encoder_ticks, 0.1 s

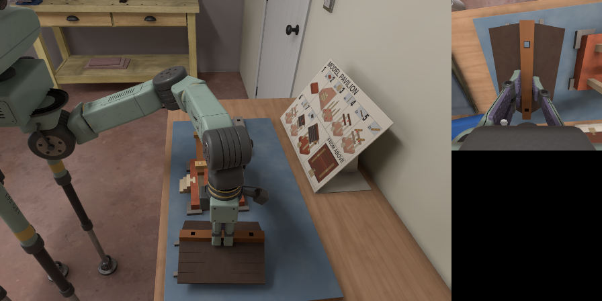R joints -10 109 82 86 72 99 -73, 665 -320 125, 0 0 -100, 10 99 0, 19. Torso joints 602. Base. Camera 614 -676 670, 11 76 -65, 99 -11 3
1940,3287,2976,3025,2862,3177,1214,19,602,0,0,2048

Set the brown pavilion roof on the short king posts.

1948,3327,2946,2984,2830,3221,1241,7,602,0,0,2048
